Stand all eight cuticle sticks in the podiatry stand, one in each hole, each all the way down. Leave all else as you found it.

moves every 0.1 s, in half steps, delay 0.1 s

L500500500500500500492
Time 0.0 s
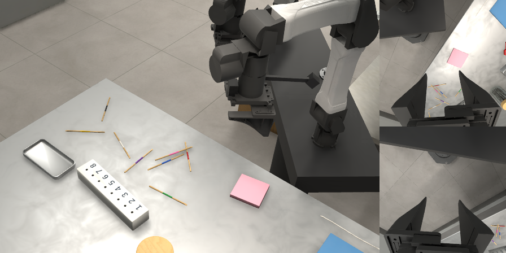C542 R546692548500600500505500400075 L551676452500600499505499400075

L492502502502496502500
L479504507502488502492
L450510513507468505492
L418516516512446506492
L388522521516428507492
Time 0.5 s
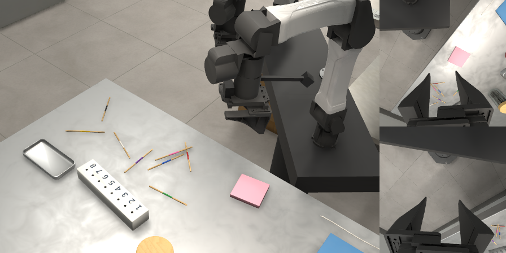C542 R546692548500600500505500400075 L544677454498600503521503402055

L368526525520416506492
L358532526523410503492
L348538526527406500492
L346544524528406498492
L350550524531408493492
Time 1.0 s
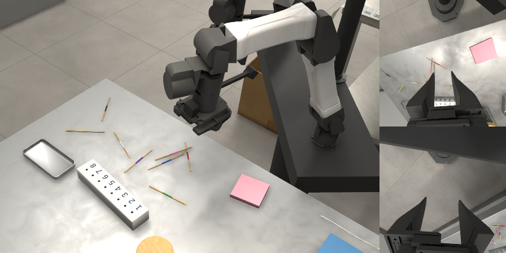C542 R546692548500600500505500400075 L511685459489598517580519443031

L355554522533410491492
L359560521534410488491
L367564520533410484500
L373566518535412482500
L383568516536416480500
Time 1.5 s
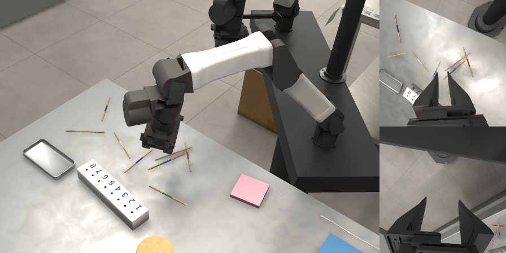C542 R546692548500600500505500400075 L484696463482594530598517505022

L392568514536422480500
L414560511531436481500
L440548507523454485500
L466530506514474491500
L482516504
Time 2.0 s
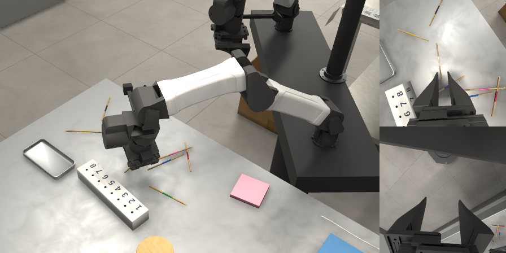C542 R546692548500600500505500400075 L468708465478589540588500548022

hold
hold
hold
L500508498502498500500
L501514494
L501524496502498500500
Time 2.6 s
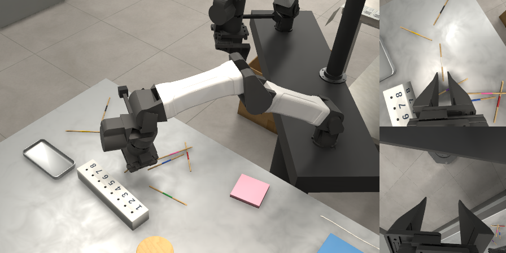C542 R546692548500600500505500400075 L467709464478589540587499550022

L501530494504498499500
L500532492504496499500
L498528490
L499528494
L500524498
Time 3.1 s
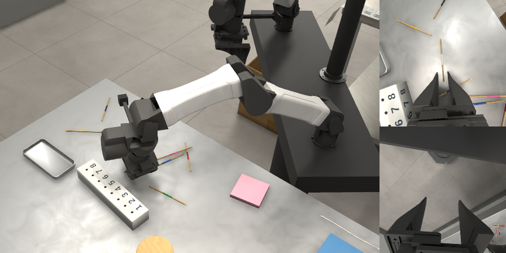C542 R546692548500600500505500400075 L467714463477588541586499551022

L500522500
L500520500
L502520500
L502524500
L502526500
